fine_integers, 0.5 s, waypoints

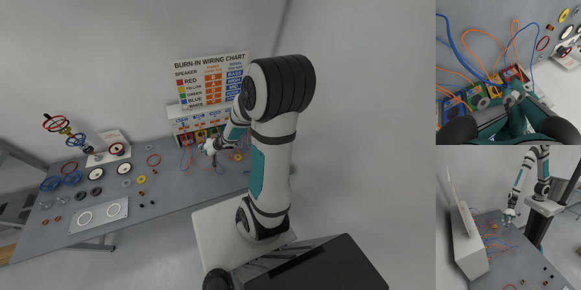R 503 75 213, 46 39 -80, 77 26 58, 27, tips 0 41 57, -14 9 68, 11 4 140, -10 8 141, 11 0 73. Base. Camera 12 162 918, 57 -20 -80, -33 -94 0
50315,7457,21288,15616,23489,9092,2703,0,4077,5716,-1400,897,6841,1075,361,14021,-980,767,14119,1089,11,7340,0,0,0

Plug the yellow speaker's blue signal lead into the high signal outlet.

57962,-1676,25050,18831,19558,9029,1178,0,3804,7990,588,-214,2361,-429,193,13309,631,312,13240,-467,479,1955,0,-2,-1
